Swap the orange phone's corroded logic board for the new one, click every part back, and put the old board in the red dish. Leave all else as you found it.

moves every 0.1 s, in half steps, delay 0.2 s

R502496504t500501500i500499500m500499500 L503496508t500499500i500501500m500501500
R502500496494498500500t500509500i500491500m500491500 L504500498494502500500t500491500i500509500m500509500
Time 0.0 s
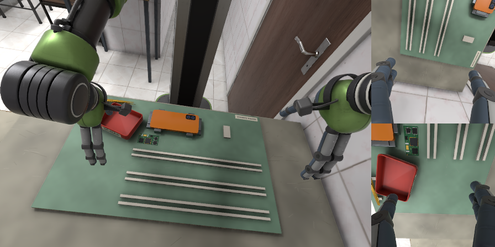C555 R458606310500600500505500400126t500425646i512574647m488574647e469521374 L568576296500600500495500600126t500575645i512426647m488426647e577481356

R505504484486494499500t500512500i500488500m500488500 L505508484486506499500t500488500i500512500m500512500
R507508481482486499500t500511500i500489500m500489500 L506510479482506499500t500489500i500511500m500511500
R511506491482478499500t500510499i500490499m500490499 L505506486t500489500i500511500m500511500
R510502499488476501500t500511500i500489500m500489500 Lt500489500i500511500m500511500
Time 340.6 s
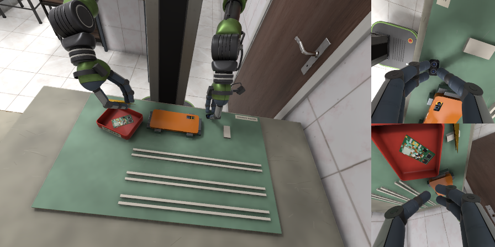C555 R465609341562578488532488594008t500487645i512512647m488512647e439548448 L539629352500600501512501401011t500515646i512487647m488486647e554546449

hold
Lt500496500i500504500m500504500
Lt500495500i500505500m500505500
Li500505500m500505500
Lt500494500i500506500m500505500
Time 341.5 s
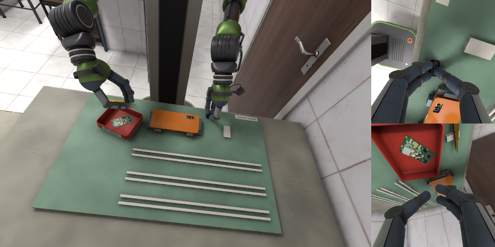C555 R465609341562578488532489594008t500487645i512512647m488512647e439548448 L539630352500600500512500401003t500511646i512490647m488490647e554547449

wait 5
L500498502500502500500
L500494502
L500486502
L500474502
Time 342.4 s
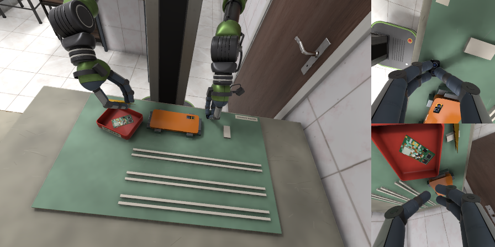C555 R465609341562578488532488594008t500487645i512512647m488512647e439548448 L539630352500600501511501401004t500511646i512490647m488490647e554547449

L492458500500502500500
L479446496500504500500
L448450485500514500500
L418462475500524500500
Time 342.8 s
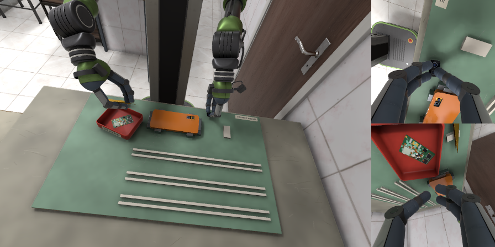C555 R465609341562578488532488594008t500487645i512512647m488512647e439548448 L538626352500600501511501401004t500511646i512490647m488490647e554546450

L403476470500530500500
L407488471500530500500
L433502480
L459514487500512502500
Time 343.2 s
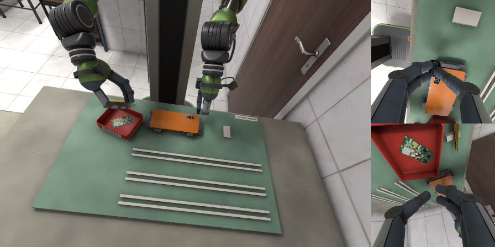C555 R465609341562578488532489594008t500487645i512512647m488512647e439548448 L526620348501600501498501400004t500511646i512490647m488490647e556547445

L481514496500504502500
hold
L498502502
hold
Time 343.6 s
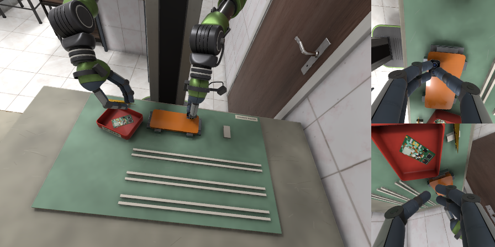C555 R465609340562578488532488594008t500487645i512512647m488512647e439548448 L519621345500600501491501400004t500511646i512490647m488490647e555548440

hold
L500504502
L500510502
L498512502
L498512502
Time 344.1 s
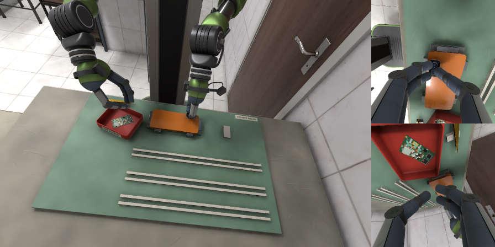C555 R465609341562578488532488594008t500487645i512512647m488512647e439548448 L519622345500600501491501400004t500511646i512490647m488490647e555548440

L500510502
L500508502
hold
L500502502
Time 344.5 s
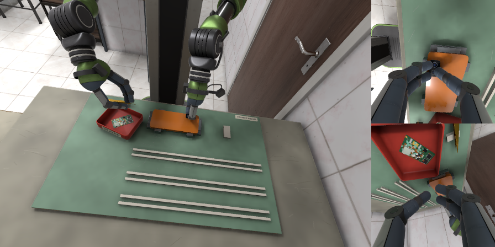C555 R465609341562578488532488594008t500487645i512512647m488512647e439548448 L518624345500600501491501400004t500511646i512490647m488490647e555548439

hold
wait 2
Lt500496497i500503498m500503498
Lt500505499i500494499m500494499
Lt500512500i500487500m500488500
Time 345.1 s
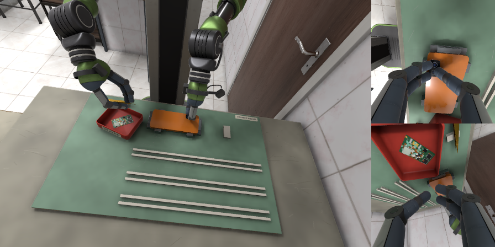C555 R465609341562578488532488594008t500487645i512512647m488512647e439548448 L518625345500600501491501400004t500511646i512490647m488490647e555548439

Lt500514501i500486500m500487501
Lt500510501i500490501
Lt500504500i500496500
hold
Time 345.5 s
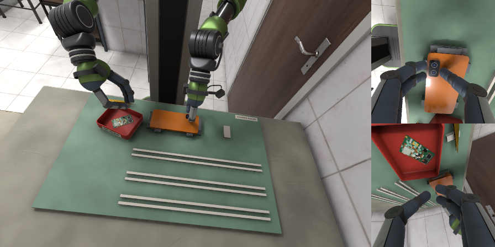C555 R465609341562578488532488594008t500487645i512512647m488512647e439548448 L518625345500600501491501400025t500522645i512479646m488480647e555548439

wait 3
L500496502
L500492502
L501486504504500499500
L501484506510500498500
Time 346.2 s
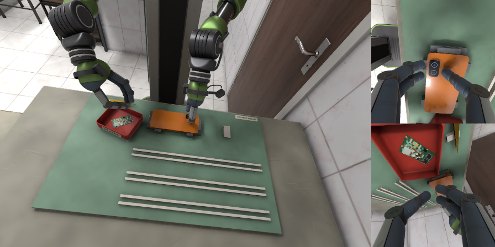C555 R465609341562578488532488594008t500487645i512512647m488512647e439548448 L518625345500600501491501400030t500524645i512477647m488477647e555548439

L502484510520500498500
L501488514528500497500
L501490516534500498500
L501490514534500498500
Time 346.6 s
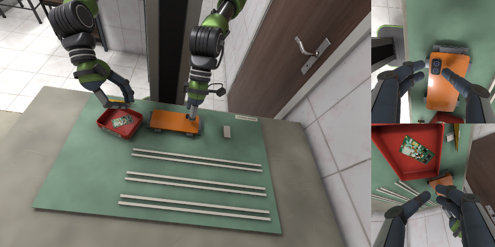C555 R465609341562578488532489594008t500487645i512512647m488512647e439548448 L519623346501600505491505401030t500524645i512477647m488477647e554549438

L503492514530500498500
L502492510522500498500
hold
hold
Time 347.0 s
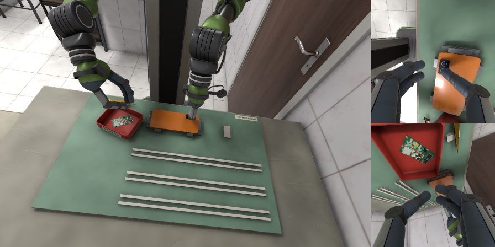C555 R465609340562578488532488594008t500487645i512512647m488512647e439548448 L519621349502597525491525404030t500524645i512477647m488477647e551549432

hold
hold
hold
L500506502
L502512502
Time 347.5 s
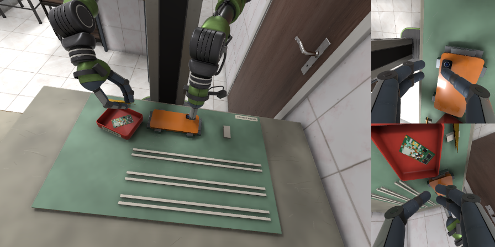C555 R465609341562578488532489594008t500487645i512512647m488512647e439548448 L519621350503596529492529405030t500524645i512477647m488477647e550549430

L502518500
L502518498
L502518498
L502520500
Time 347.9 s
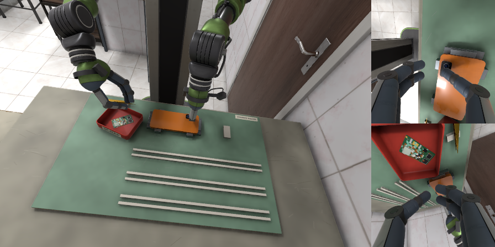C555 R465609340562578488532488594008t500487645i512512647m488512647e439548448 L519623349503596529492529405030t500524645i512477647m488477647e550549430

L502524502
L503528506t500505502
L503530507t500508504
L504532511t500511505
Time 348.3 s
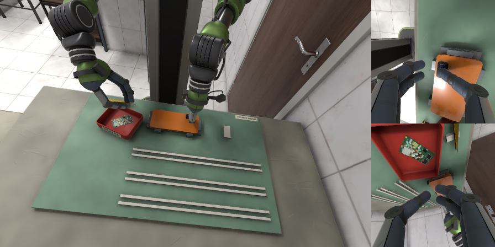C555 R465609341562577488532489594008t500487645i512512647m488512647e439548448 L519624348502596528492528404023t500518643i512477647m488477647e550549428

Lt500514506
Lt500517506
Lt500520507
Lt500522507
Lt500525507
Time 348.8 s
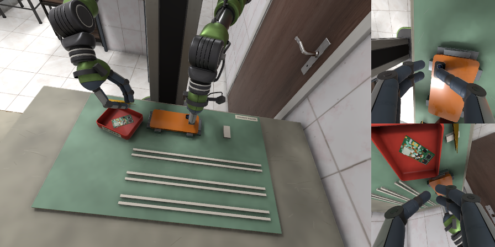C555 R465609341562577488532489594008t500487645i512512647m488512647e439548448 L519625347502596526492526404019t500514642i512477647m488477647e550549428

L503530518t500527507
L503526516t500529507
L503518516t500530507
L503510514t500531507
L502504512t500531506
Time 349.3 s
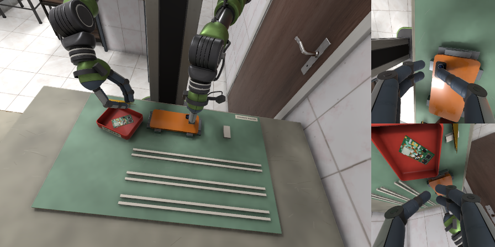C555 R465609341562577488532489594008t500487645i512512647m488512647e439548448 L519625347502596526492526404021t500516642i512477647m488477647e550549428

L502498510
L501494508t500528504
L501488506
L500478502
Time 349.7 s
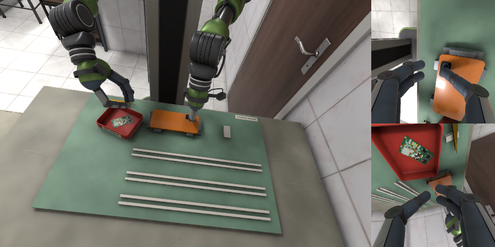C555 R465609341562577488532489594008t500487645i512512647m488512647e439548448 L519623349502596527492528404029t500524646i512477647m488477647e550550429

L500474500t500514500
L500470498498500500500t500492499
L500474498492500501500t500480497
L499484496484500501500t500480497
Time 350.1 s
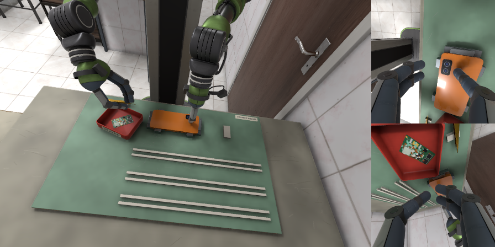C555 R465609340562578488532488594008t500487645i512512647m488512647e439548448 L519619349503596529492529405052t500547649i512477647m488477647e550550430

L499492494478500502500t500487498
L500498492476500503500t500494499
L500500490474500503500
L500500490474500503500
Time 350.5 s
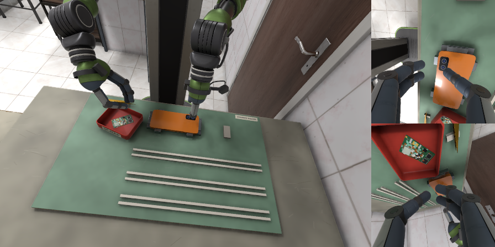C555 R465609341562578488532489594008t500487645i512512647m488512647e439548448 L519617348502598520491520402032t500526646i512477647m488477647e552549433

L498500490476500501500
L499502494480500502500
L499500496486500501500
hold
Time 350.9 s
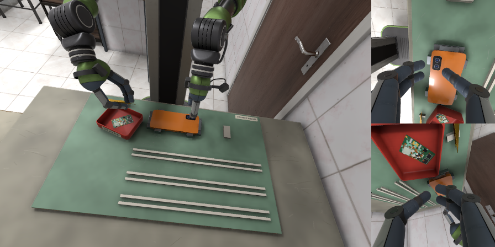C555 R465609340562578488532488594008t500487645i512512647m488512647e439548448 L519617346501600506491506401030t500525646i512477647m488477647e554549438

hold
hold
R499492504t500496500i500504500m500504500 L504492501t500503500i500496500m500496500
R496482509t500487500i500512500m500513500 L510482500500496500500t500512500i500488500m500488500
R493468518t500479500i500520500m500520500 L520462500500490500500t500519500i500480500m500480500
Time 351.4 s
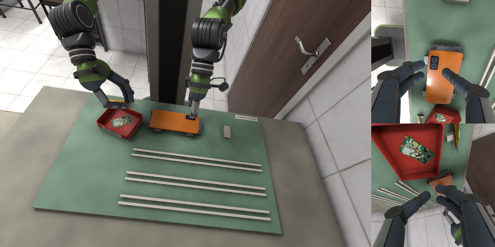C555 R465609341562578488532488594008t500487645i512512647m488512647e439548448 L519617345500600502491502400030t500525646i512477647m488477647e555548440

R490456522t500474500i500526500m500526500 L530444498500486500500
R489448527t500479500i500521500m500521500 L538424499500482500500
R487444527 L545414500500480500500
R487444527 L545414500500478500500
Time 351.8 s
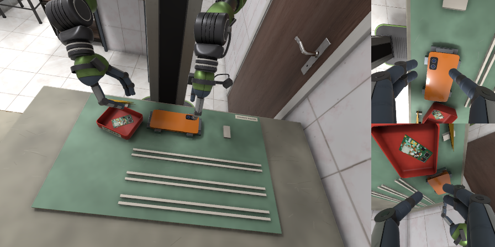C555 R464605342562578488532488594044t500468646i512529647m488529647e439548451 L521612345500600502495502400062t500540646i512461647m488461647e555548441

R487446527i500503500 L540422498500480500500
R488456523 L530438498500484500500
R491466518 L522456500500490498500
L512476500500494498500
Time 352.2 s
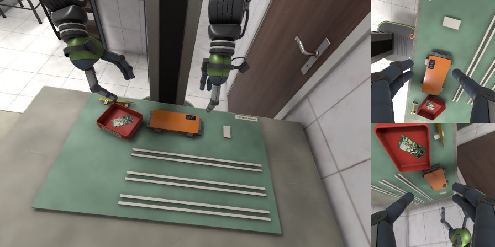C555 R462596346562578488532489594069t500456646i512542647m488542647e440547455 L528599344499600502507502400069t500544646i512457647m488457647e554548443

L506488501
hold
R500498502
hold
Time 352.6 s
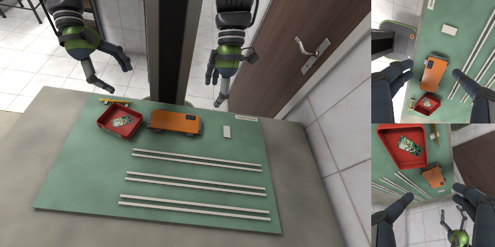C555 R461592349562578488532489594070t500456646i512543647m488542647e441546457 L531593344500600501512501401070t500544646i512457647m488457647e554548443

hold
hold
hold
R498500502
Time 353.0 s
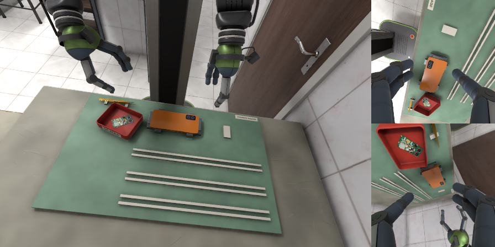C555 R461592349562578488532488594070t500456646i512543647m488542647e441546457 L531593344500600501512501401070t500544646i512457647m488457647e554548443

hold
hold
hold
hold
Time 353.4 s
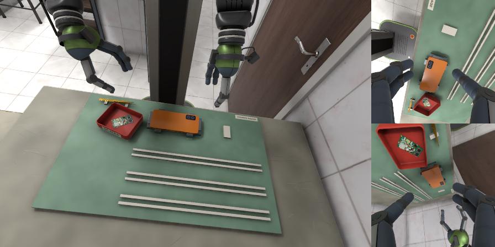C555 R461592349562578488532489594070t500456646i512543647m488542647e441546457 L531593344500600501512501401070t500544646i512457647m488457647e554548443

done
